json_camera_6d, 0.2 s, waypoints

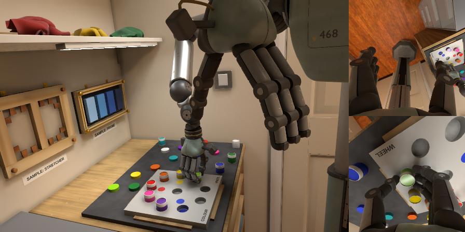R 81 211 864, 10 96 26, -68 26 -68, 32, tips 0 -25 145, 23 21 146, 0 25 147, -23 21 146. L 80 2 314, 10 96 27, -60 -16 79, 126, tips 0 76 145, 23 -74 147, 0 -74 147, -23 -74 147. Base. Camera 1357, -9 -96 -27
{"right": {"position": [0.081, 0.211, 0.864], "rotation": [0.722, 0.113, -0.682, -0.684, 0.259, -0.682], "gripper": 0.032, "thumb": [0.000, -0.025, 0.145], "index": [0.023, 0.021, 0.146], "middle": [0.000, 0.025, 0.147], "ring": [-0.023, 0.021, 0.146]}, "left": {"position": [0.080, 0.002, 0.314], "rotation": [-0.796, 0.235, -0.558, -0.597, -0.157, 0.786], "gripper": 0.126, "thumb": [0.000, 0.076, 0.145], "index": [0.023, -0.074, 0.147], "middle": [0.000, -0.074, 0.147], "ring": [-0.023, -0.074, 0.147]}, "base": [0.000, 0.000, 0.000]}

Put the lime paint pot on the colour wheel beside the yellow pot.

{"right": {"position": [0.081, 0.211, 0.864], "rotation": [0.723, 0.113, -0.682, -0.684, 0.259, -0.682], "gripper": 0.035, "thumb": [0.000, -0.026, 0.145], "index": [0.023, 0.023, 0.146], "middle": [0.000, 0.026, 0.147], "ring": [-0.023, 0.023, 0.146]}, "left": {"position": [0.080, 0.002, 0.314], "rotation": [-0.796, 0.234, -0.558, -0.598, -0.158, 0.786], "gripper": 0.126, "thumb": [0.000, 0.076, 0.145], "index": [0.023, -0.074, 0.147], "middle": [0.000, -0.074, 0.147], "ring": [-0.023, -0.074, 0.147]}, "base": [0.000, 0.000, 0.000]}
